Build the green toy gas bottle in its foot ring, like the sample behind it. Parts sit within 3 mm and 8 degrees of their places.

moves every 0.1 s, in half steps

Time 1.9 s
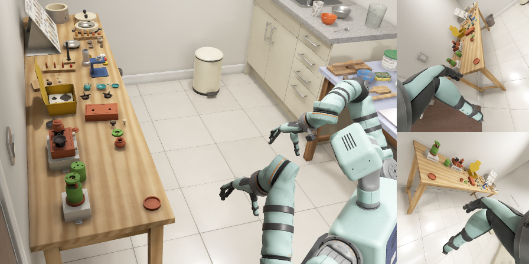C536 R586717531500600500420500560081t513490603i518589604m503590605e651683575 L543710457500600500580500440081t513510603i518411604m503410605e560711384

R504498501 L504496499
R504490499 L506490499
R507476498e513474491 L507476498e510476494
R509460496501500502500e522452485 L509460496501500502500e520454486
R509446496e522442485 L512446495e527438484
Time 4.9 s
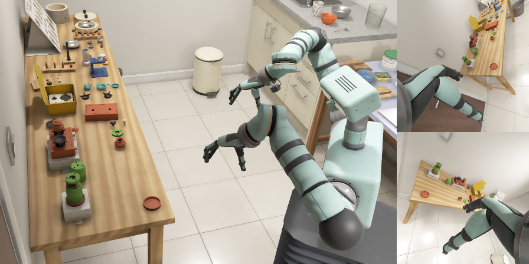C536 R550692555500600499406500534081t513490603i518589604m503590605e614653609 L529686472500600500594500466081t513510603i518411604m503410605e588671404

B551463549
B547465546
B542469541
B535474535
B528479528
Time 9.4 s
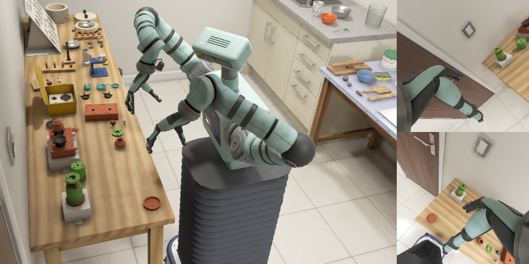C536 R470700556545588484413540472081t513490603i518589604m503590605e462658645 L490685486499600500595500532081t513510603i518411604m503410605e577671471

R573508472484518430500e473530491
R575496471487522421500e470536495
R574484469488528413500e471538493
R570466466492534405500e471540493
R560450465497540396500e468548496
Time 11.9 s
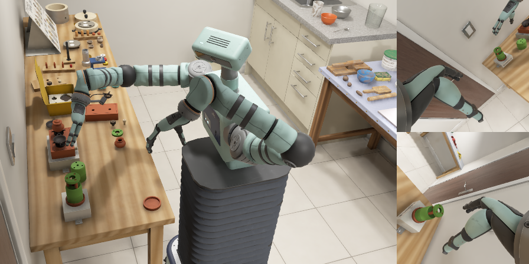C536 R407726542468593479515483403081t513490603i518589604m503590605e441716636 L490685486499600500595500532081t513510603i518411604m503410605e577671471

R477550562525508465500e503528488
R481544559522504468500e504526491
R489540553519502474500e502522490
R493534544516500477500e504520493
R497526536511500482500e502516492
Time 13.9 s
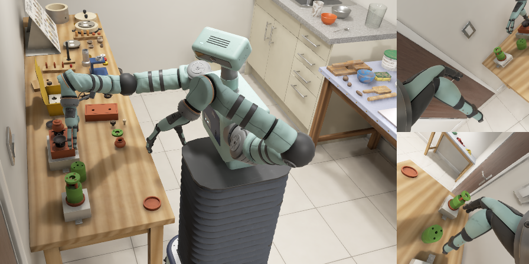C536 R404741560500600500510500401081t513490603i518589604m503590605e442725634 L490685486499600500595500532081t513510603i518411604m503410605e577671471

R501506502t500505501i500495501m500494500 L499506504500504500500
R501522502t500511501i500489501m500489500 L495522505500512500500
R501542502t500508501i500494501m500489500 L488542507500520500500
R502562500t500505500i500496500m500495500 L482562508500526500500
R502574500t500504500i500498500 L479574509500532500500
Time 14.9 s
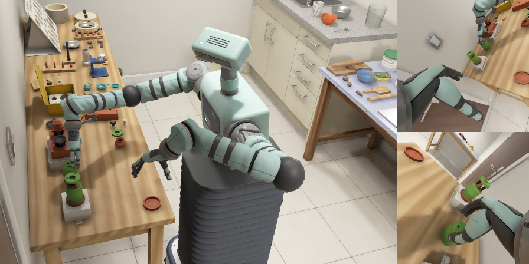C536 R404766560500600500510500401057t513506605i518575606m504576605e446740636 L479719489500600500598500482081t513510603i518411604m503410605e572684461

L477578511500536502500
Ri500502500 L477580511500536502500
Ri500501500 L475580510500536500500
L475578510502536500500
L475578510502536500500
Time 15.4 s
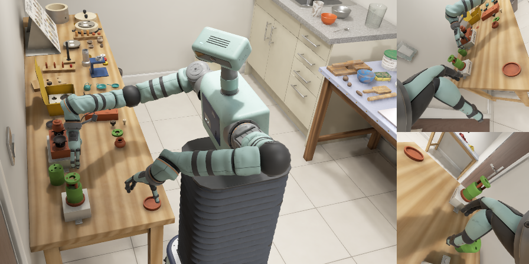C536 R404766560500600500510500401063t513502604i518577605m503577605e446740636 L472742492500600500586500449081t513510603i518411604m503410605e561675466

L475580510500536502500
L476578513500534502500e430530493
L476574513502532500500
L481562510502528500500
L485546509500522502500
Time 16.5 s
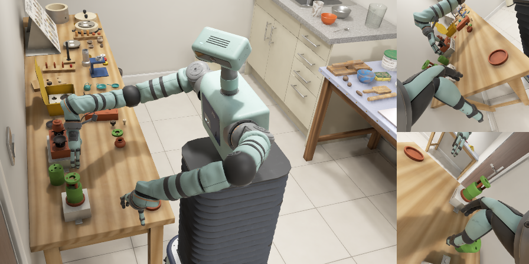C536 R404766560500600500510500401063t513502604i518577605m503577605e446740636 L465765494500600500564500423081t513510603i518411604m503410605e540685464

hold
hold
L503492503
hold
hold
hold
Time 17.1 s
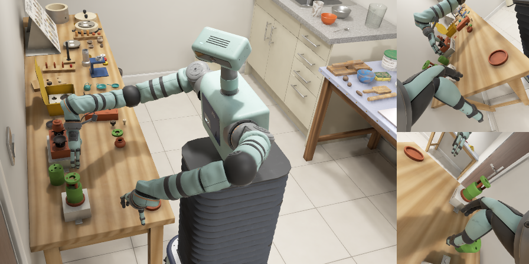C536 R404766560500600500510500401063t513502604i518577605m503577605e446740636 L465765494500600500564500423081t513510603i518411604m503410605e541684464

R498496501500508500500
R492496500500516500500
R486496497500524500500
R481494495500532500500
R479494495500534500500
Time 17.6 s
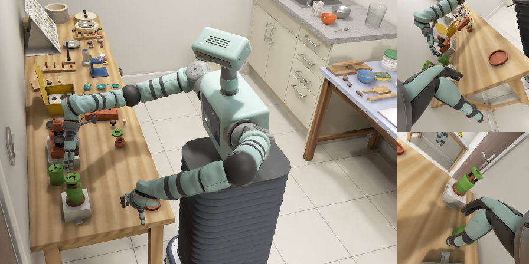C536 R400766559500600500489500401063t513502604i518577605m503577605e446740636 L465765494500600500564500423081t513510603i518411604m503410605e541684464

R479494495500536500500
R479494495500536502500
R478494497500536502500
R479494495498536501500
R479494495500536502500
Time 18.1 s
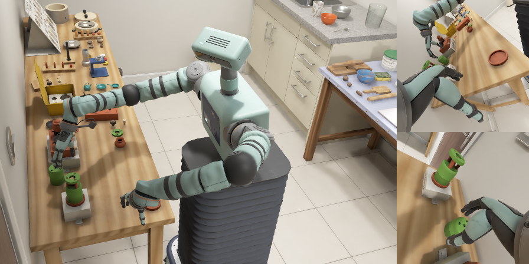C536 R393765557500600500456500410063t513502604i518577605m503577605e445739635 L465765494500600500564500424081t513510603i518411604m503410605e541684464

R479494495500536500500
R479494495500536500500
R481494495500536502500
R482494498500536502500
R484496498500534500500
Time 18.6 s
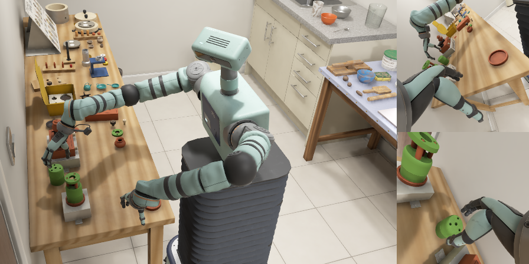C536 R387765555500600500428500430063t513502604i518577605m503577605e445736632 L465765494500600500564500424081t513510603i518411604m503410605e541684464

R486498497500532500500
R488504497500522502500
R488510499500512502500
R494508501500506500500
hold
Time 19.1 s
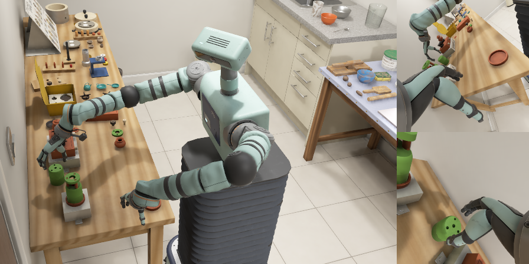C536 R384767554500600500419500442063t513502604i518577605m503577605e445736628 L465765494500600500564500424081t513510603i518411604m503410605e541684464

hold
hold
R501520504
R501542504
R501550502
R501546502
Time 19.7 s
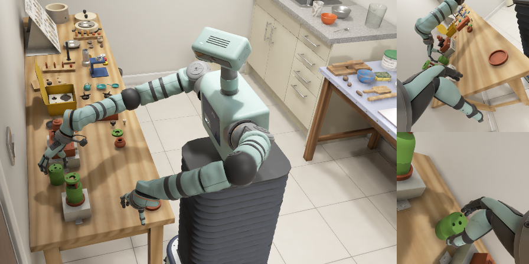C536 R384775554500600500419500442063t513502604i518577605m503577605e446739628 L465765494500600500564500424081t513510603i518411604m503410605e541684464

R503528503
R503506503
hold
Rt500504500i500497500m500497500
Rt500506500i500495500m500495500
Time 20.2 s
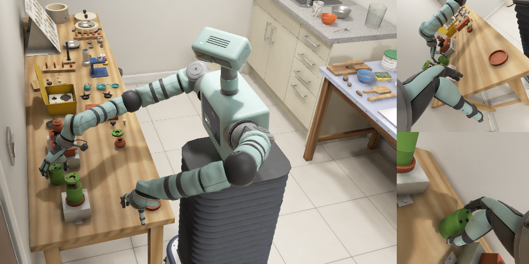C536 R384779554500600500419500442060t513503604i518576605m504576605e447741627 L465765494500600500564500424081t513510603i518411604m503410605e541684464

Ri500495500m500495500
Rt500505500i500495500m500495500
Rt500505500i500495500m500495500
Rt499500500i500495500m500495500
Rt500501500i500499500m500499500
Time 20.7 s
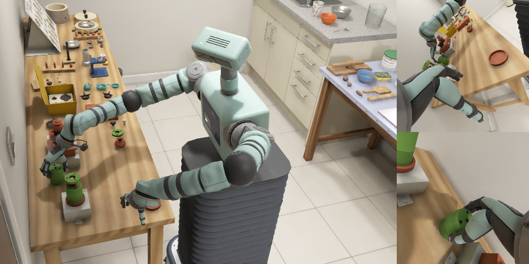C536 R384779554500600500419500442050t513507604i518570605m503569605e447741627 L465765494500600500564500424081t513510603i518411604m503410605e541684464

Rt500507500i500497500m500499500
Rt501514499i500494499m500498499
Rt501516499i500492499m500496499
R501494502
R504478501i499490499m500494499
R513456499
R534440494500498500500t501514498
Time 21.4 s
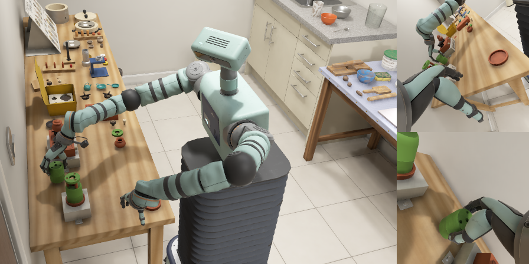C536 R386773554500600500419500442048t513509605i518570605m503570605e446740628 L465765494500600500564500423081t513510603i518411604m503410605e541684464

R556434489500492500500
R558446490500480500500
R552464490500470500500
R552474488500464500500
R561474486500462498500
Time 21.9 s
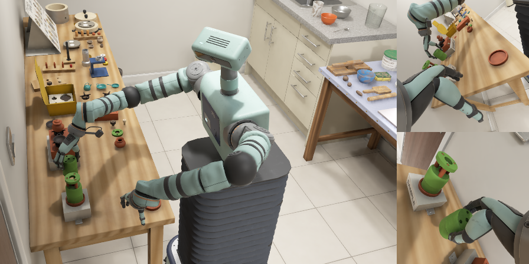C536 R401763550499600500435500424048t513509604i518570605m503569605e446739632 L465765494500600500564500424081t513510603i518411604m503410605e541684464

R572474483499462498500
R581474481498464500500 L503496503
R585478482500464500500
R585482482500462498500
R583484479500462498500
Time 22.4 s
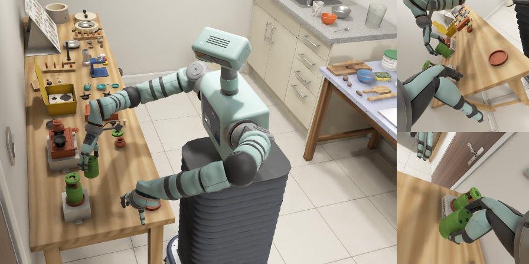C536 R420758545499600500461500408048t513509604i518570605m503569605e446740633 L465765494500600500564500424081t513510603i518411604m503410605e541684464

R583486479500462498500
R585490480500462498500
R585494480499462498500
R585498482499462498500
R585502482500464500500
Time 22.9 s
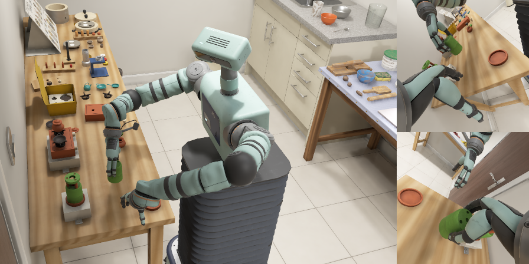C536 R444757539500600500499500400048t513509604i518570605m503569605e447741630 L465765494500600500564500424081t513510603i518411604m503410605e541684464

R583504481500464500500
R583506479500464498500t500515498
R578508482500464498500e516518467
R574510485500462500500
R563510487498462500500
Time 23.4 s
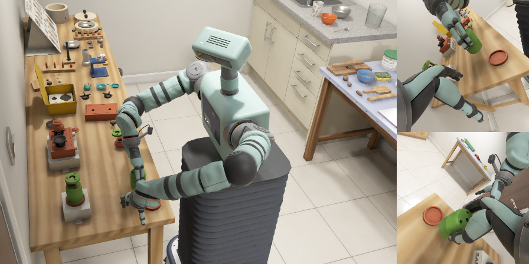C536 R465761533499600500533501406048t513509604i518570605m503570605e450745622 L465765494500600500564500423081t513510603i518411604m503410605e540684465

R552512488499466498500
R550526490500476498500
R550540490500488500500
R536542494
R519538498
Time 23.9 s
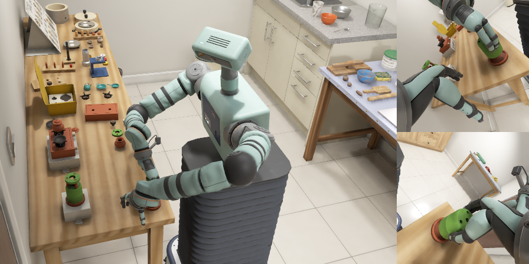C536 R477770530500600500547500412048t513509604i518570605m503570605e455751617 L465765494500600500564500423081t513510603i518411604m503410605e540684465

R506522501
hold
hold
hold
R500504502
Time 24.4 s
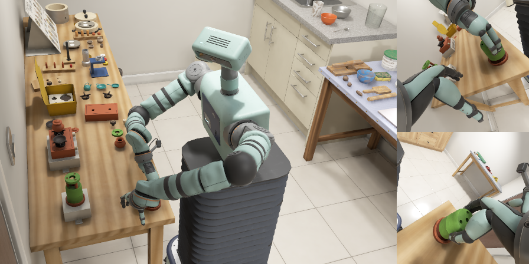C536 R477773530500600500547500412048t513509604i518570605m503570605e456753618 L465765494500600500564500423081t513510603i518411604m503410605e540684465

R498510501
R500510502
R501506502
R501504502
R501502502
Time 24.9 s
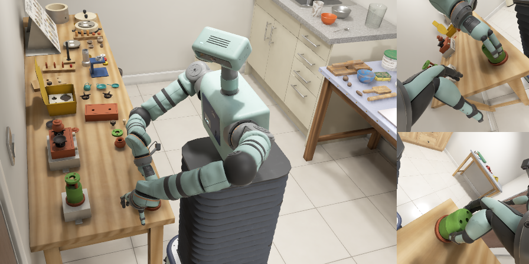C536 R476776530500600500547500412048t513509604i518570605m503570605e457755618 L465765494500600500564500424081t513510603i518411604m503410605e540684465

hold
hold
hold
R501500502
R501506502t500511499i500493500m501496500e507512498
R501504502t500504500i500498500m500499500
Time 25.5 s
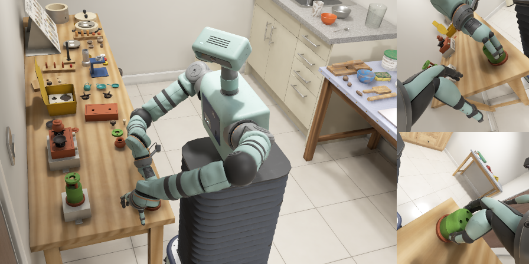C536 R477778530500600500547500412048t513509604i518570605m503570605e458756618 L465765494500600500564500424081t513510603i518411604m503410605e540684465

Rt500499500i500501500m500501500
Rt500499500i500501500m500501500
R501496502t500498500i500502500m500502500
Rt500498500i500502500m500502500
R501490502t500494500i500505500m500505500
R501474502t500495500
R499452504t500497500
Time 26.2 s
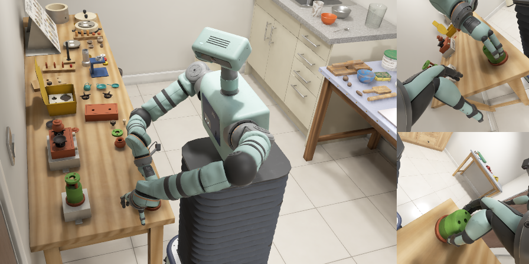C536 R476775530500600500547500412060t512503604i518576605m503575605e457755618 L465765494500600500564500423081t513510603i518411604m503410605e540684465

R496428507
R488414514
R478420521500508500500
R470436530500516500500e476462521
R464456537500526500500e481478535
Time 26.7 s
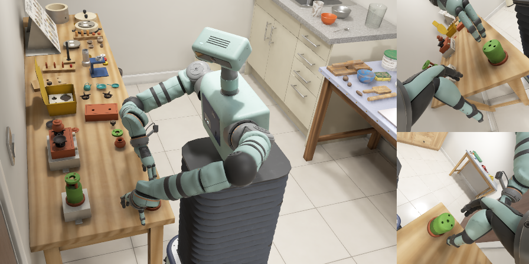C536 R472756534500600500541500409062t512502604i518576605m503576605e449742619 L465765494500600500564500423081t513510603i518411604m503410605e540684465

R459474541500532500500e483488543
R452486546500534500500e487494554
R446494553500536500500e490498559
R444498554500536500500
R442500554500534500500
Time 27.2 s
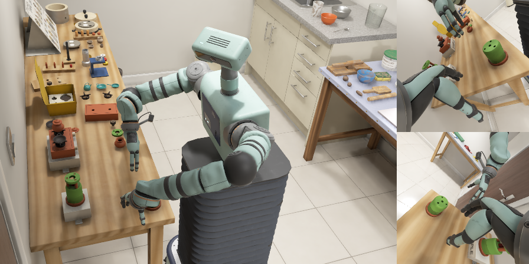C536 R458753546500600500510500400062t512502604i518576605m503576605e446741635 L465765494500600500564500424081t513510603i518411604m503410605e540684464

R442498554500534500500
R441500556502536500500
R444498554502536500500
R444498554500534500500e507500549
R444498552500534500500e507502545
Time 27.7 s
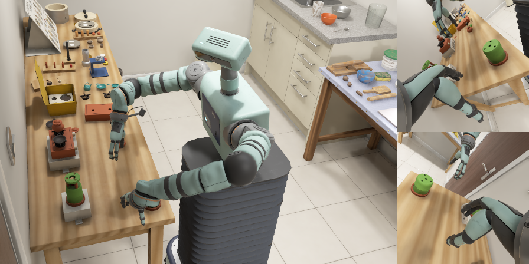C536 R441753561500600500477500403062t512502604i518576605m503576605e446739651 L465765494500600500564500424081t513510603i518411604m503410605e541684464

R449500549500532500500
R460498538500524500500
R472498528501518502500
R486498515501510502500
hold
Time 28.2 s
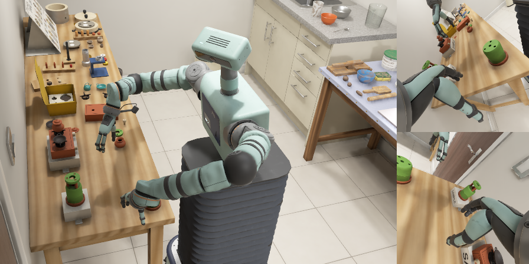C536 R431754569500600500457500410062t512502604i518576605m503576605e447738658 L465765494500600500564500424081t513510603i518411604m503410605e541684464

R502496500
hold
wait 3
Rt500497500i498504500m500489497
Rt500493500i497508500m501471485
Rt500489499i496511499m501465469
